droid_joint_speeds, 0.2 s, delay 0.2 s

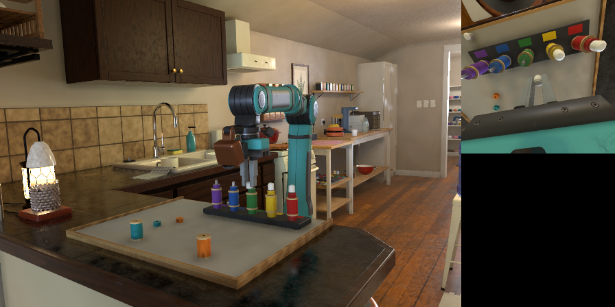R joints -34 -11 103 1 89 11, 440 289 132, 0 0 -100, -39 92 0, 16. Camera 1010 1173 337, -50 -86 -12, -86 51 -4

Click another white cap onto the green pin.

[0.01, -0.02, 0.04, 0.00, -0.01, -0.01, 1.00]
